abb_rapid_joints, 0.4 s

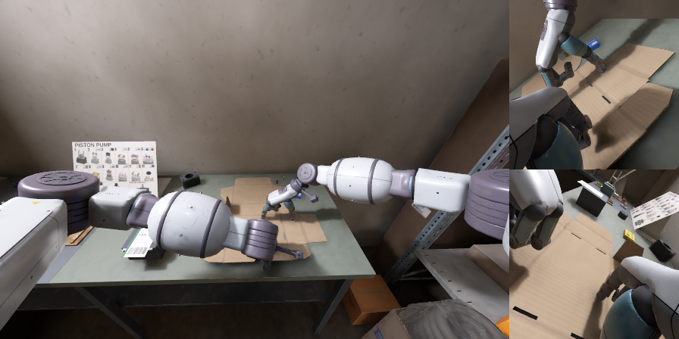R joints 108 40 -105 84 121 -45 -60, 753 -101 21, 0 1 -100, 7 100 1, 77, tips 24 -11 151, 22 120 155, 9 54 93. L joints 105 29 -106 122 36 -78 94, 573 -50 23, -5 2 -100, -98 17 5, 10, tips 25 -22 135, 30 -52 80, 8 -54 93. Torso joints 463. Base. Head 0 33. Camera 212 0 622, 84 0 -54, 0 -100 0
T_ROB_R: MoveAbsJ [108.0,39.9,-104.9,84.2,120.6,-45.2,-59.6], vmax, fine, tool0;
T_ROB_R: g_MoveTo 77.2;
T_ROB_R: Set_thumb [24.2,-10.5,151.4];
T_ROB_R: Set_index [22.2,119.9,154.9];
T_ROB_R: Set_middle [8.6,54.3,92.9];
T_ROB_L: MoveAbsJ [104.8,29.2,-106.5,122.4,35.7,-78.0,94.5], vmax, fine, tool0;
T_ROB_L: g_MoveTo 10.5;
T_ROB_L: Set_thumb [25.2,-22.3,135.1];
T_ROB_L: Set_index [30.0,-52.0,79.9];
T_ROB_L: Set_middle [8.5,-54.3,93.0];
Set_torso [462.8];
Set_base [0.0,0.0,0.0];
Set_head [0.0,33.0];

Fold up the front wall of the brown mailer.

T_ROB_R: MoveAbsJ [107.6,39.6,-105.3,83.7,120.3,-45.1,-59.7], vmax, fine, tool0;
T_ROB_R: g_MoveTo 73.2;
T_ROB_R: Set_thumb [25.7,-9.3,151.6];
T_ROB_R: Set_index [24.0,114.4,156.5];
T_ROB_R: Set_middle [8.5,54.2,93.2];
T_ROB_L: MoveAbsJ [105.4,29.4,-105.8,121.8,37.0,-77.6,93.5], vmax, fine, tool0;
T_ROB_L: g_MoveTo 6.8;
T_ROB_L: Set_thumb [24.2,-26.1,132.5];
T_ROB_L: Set_index [30.3,-51.5,79.5];
T_ROB_L: Set_middle [8.5,-54.9,92.8];
Set_base [-0.1,0.0,0.0];
